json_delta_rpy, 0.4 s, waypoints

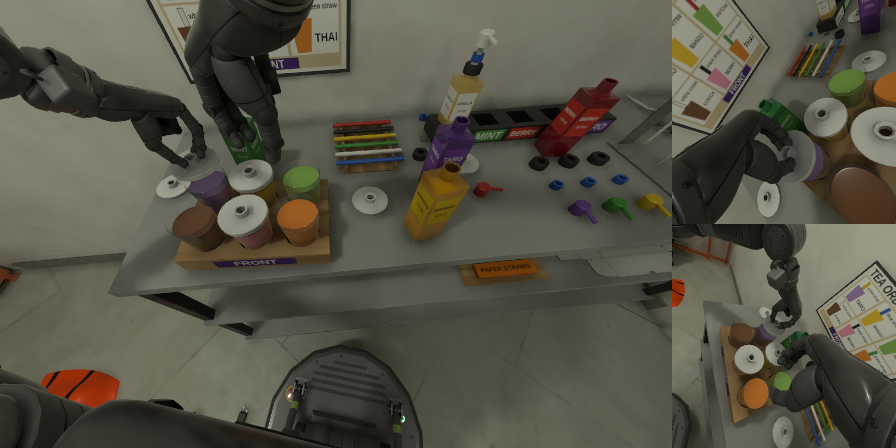R 365 147 270, 0 0 -100, 51 86 0, 37, tips 15 21 125, 24 73 125, 7 73 126, -10 40 66, -21 40 59. L 444 343 167, 0 0 -100, -94 34 0, 16, tips 15 -31 124, 23 -62 125, 6 -63 125, -10 -42 56, -22 -42 51. Base. Head 10 45. Camera 168 16 426, 54 12 -83, 17 -98 -3

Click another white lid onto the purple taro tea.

{"right": {"position": {"x": 0.2, "y": 0.1, "z": -0.1}, "thumb": {"thumb_x": -0.1, "thumb_y": -0.4, "thumb_z": 0.0}, "index": {"index_x": 0.0, "index_y": 0.1, "index_z": 0.0}, "middle": {"middle_x": 0.0, "middle_y": 0.1, "middle_z": 0.0}, "ring": {"ring_x": 0.0, "ring_y": 0.0, "ring_z": 0.1}, "little": {"little_x": -0.5, "little_y": 0.0, "little_z": -0.7}}, "left": {"position": {"x": -3.5, "y": -3.9, "z": -18.7}, "rotation": {"roll": -0.3, "pitch": 0.3, "yaw": -0.1}, "grip": 0.02, "thumb": {"thumb_x": 1.7, "thumb_y": -15.8, "thumb_z": -4.9}, "index": {"index_x": -1.2, "index_y": 7.8, "index_z": -2.3}, "middle": {"middle_x": -0.2, "middle_y": 7.6, "middle_z": -2.8}, "ring": {"ring_x": -0.1, "ring_y": -1.4, "ring_z": -0.7}, "little": {"little_x": 0.4, "little_y": 0.0, "little_z": 0.1}}, "base": {"forward": 0.0, "left": -0.1, "turn_left": 0.0}, "head": {"pan": -0.1, "tilt": 0.0}}
